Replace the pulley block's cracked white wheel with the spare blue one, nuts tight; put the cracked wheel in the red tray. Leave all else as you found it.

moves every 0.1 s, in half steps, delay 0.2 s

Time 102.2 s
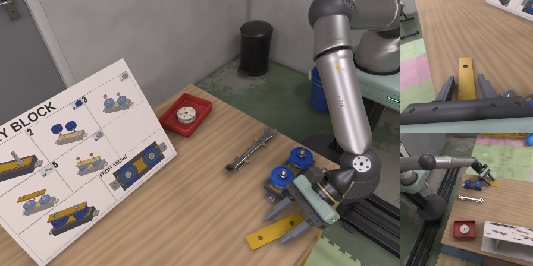C546 R531663327426559468461500592044e572584424

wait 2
R501482502e498494507
R501462504
R505444511498496501500
R511438524500492500500
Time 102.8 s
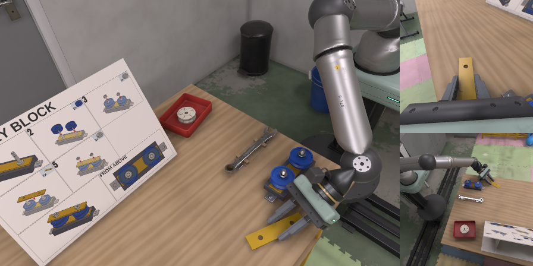C546 R532662327426559468461499592033e572583425

R519436551500484500500e495432570
R531438572500476500500e494422597
R540450597500472500500e503416613
R545462606500470500500e513418619
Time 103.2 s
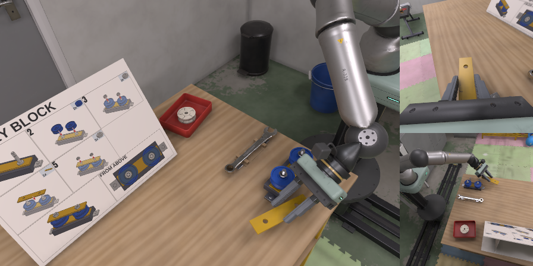C546 R534649333428559463454500589033e572571434

R541480601500472500500e515438610
R537496585501474498500e512460594
R525508557501480498500
R514512535500486500500
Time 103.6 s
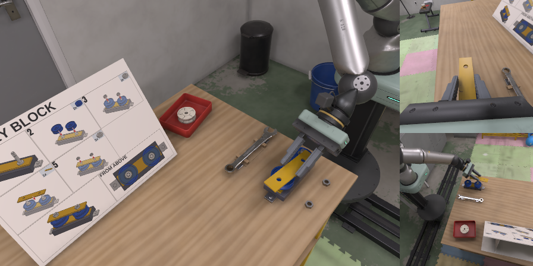C546 R543640355437558448436500577033e574555459

R506516515
R502514506
R500510500
hold
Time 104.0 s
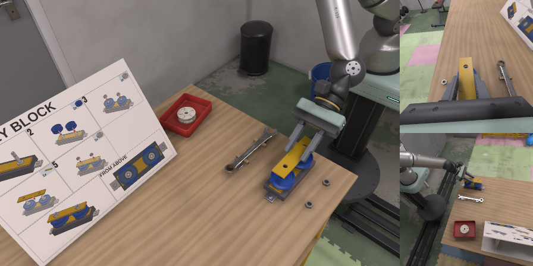C546 R547643364444559442428500569033e574553469

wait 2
R500500500
R500502500
R500504500
R500506500
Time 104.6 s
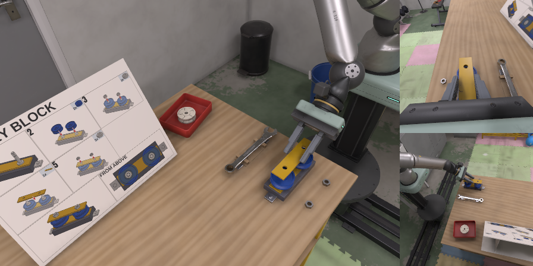C546 R547644364444559442428500569033e573554469

R500508500
R500510500
R500510500
R500510500
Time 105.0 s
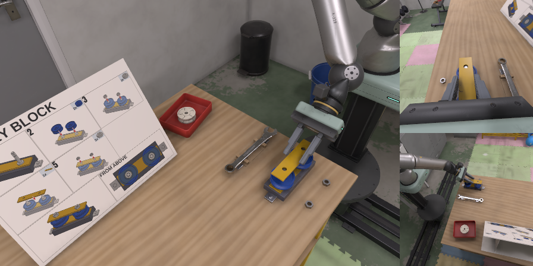C546 R547646364444559442428500569033e572555469

R501510502
R501510502
R500506500
hold
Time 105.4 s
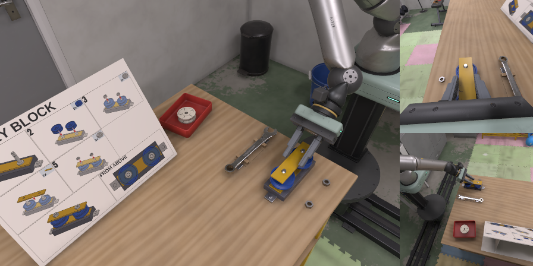C546 R547648364444559442428500569033e571557468

hold
R502500499500500500517
hold
hold
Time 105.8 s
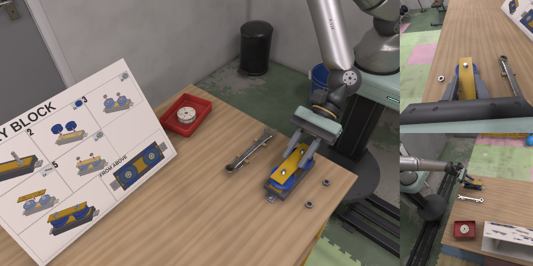C546 R547649364444559442428500569033e570558468

hold
hold
R500490500
R500480500501500498500
R500478494508500491500
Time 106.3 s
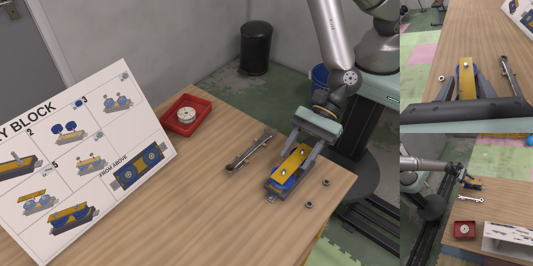C546 R547649364444559442428500569050e570558468

R502482487516500485480
R506488477523502479500e545460462
R506490471526502476500e521486465
R507494467526500474500e490516472
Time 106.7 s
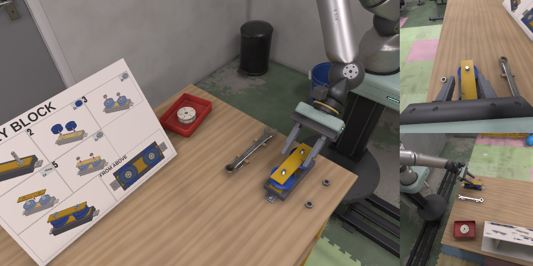C546 R547645362448566446428500569035e577550465

R513504459532502468500e464548460
R520516446540502459500e451578431
R528528444545500454500e457596408
R529538454547500453500
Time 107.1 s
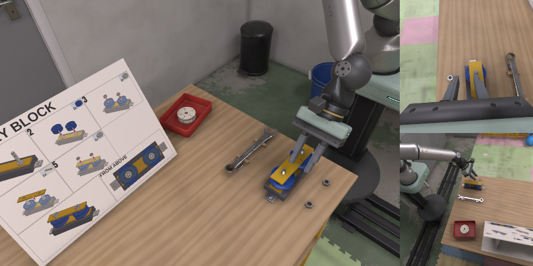C546 R549644355462585463429499571030e576553457

R522542469537500462500
R513542482526500474500
R505534495515500485500
R501530498
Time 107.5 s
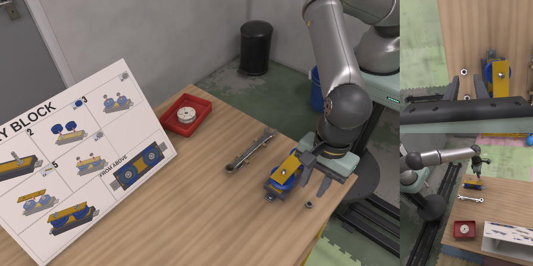C546 R555651344494600494429500570030e570574436

R500516500
R500506500
hold
hold
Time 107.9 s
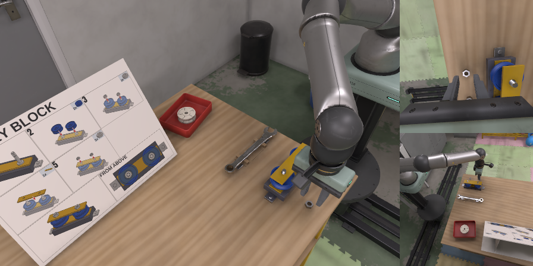C546 R556658344501600500429500570030e569580431

R498516499
R498532499
R500534500500498500500
R502526501
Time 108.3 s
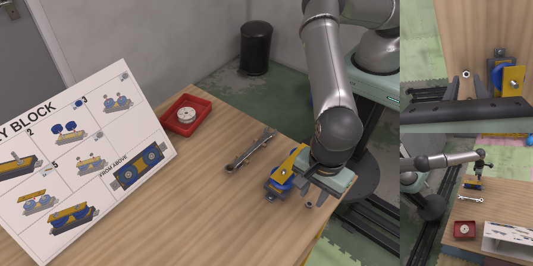C546 R555659344500600500429500570030e569581431

R500516500
R499508498500500500483
R500502500
hold
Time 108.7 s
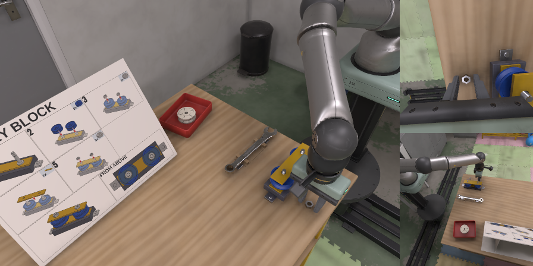C546 R555665344500600500428500570030e568583430

hold
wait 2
R500480500
R498460501
R491440507500504500500e502478514
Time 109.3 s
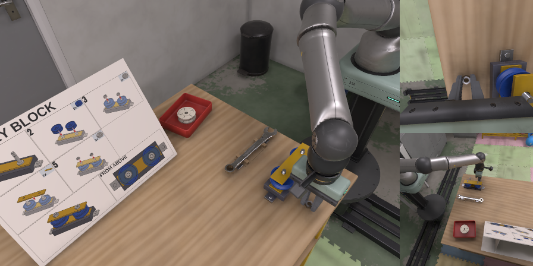C546 R555665344500600500428500570017e568584430

R484432515500506500500
R471430529500510500500
R458436541500512500500
R451454547500514500500
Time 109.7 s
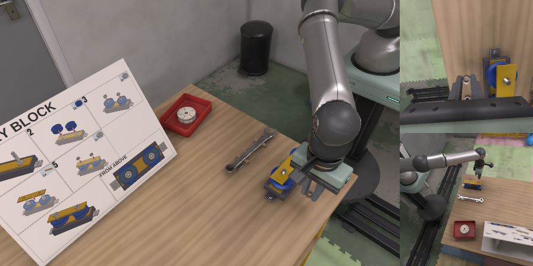C546 R554653345500600500430500572017e569578433

R454474544500514500500
R466494533502510499500
R479508521502508499500
R490516509
